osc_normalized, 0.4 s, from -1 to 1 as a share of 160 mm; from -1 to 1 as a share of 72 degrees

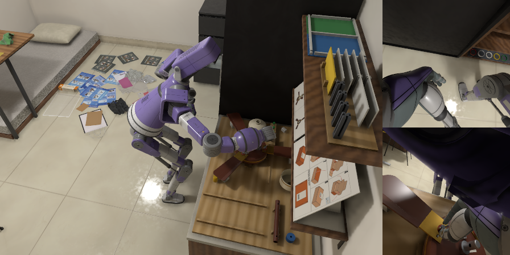R 451 -338 884, -1 0 -100, -77 63 1, 5, tips 15 33 125, 16 62 126, 7 44 74, -10 40 66. L 122 312 519, -59 -53 -61, -65 -12 75, 96, tips 15 12 123, 21 -106 124, 4 -106 125, -13 -107 122. Base. Camera 157 -1440 2181, 0 71 -71, 100 -1 -1

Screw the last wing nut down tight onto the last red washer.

[-0.008, -0.001, -0.009, 0.001, -0.003, -0.308, 0.90, 0.000, 0.000, 0.000, 0.000, 0.000, 0.000, 0.000, 0.000, 0.000, 0.000, 0.000, 0.000, 0.000, 0.000, 0.000, 0.000, 0.000, 0.000, -1.00, 0.000, 0.000, 0.000, 0.000, 0.000, 0.000, 0.000, 0.000, 0.000, 0.000, 0.000, 0.000, 0.000, 0.000, 0.000]
